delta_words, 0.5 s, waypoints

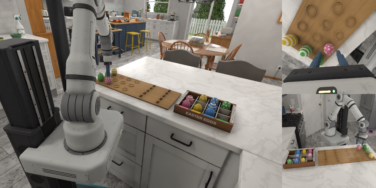R -191 392 963, 0 100 0, 22 -1 -97, 50. Base. Camera 475, 3 48 87, 100 -6 0

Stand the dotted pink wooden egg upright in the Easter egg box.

R down 25 B500500500
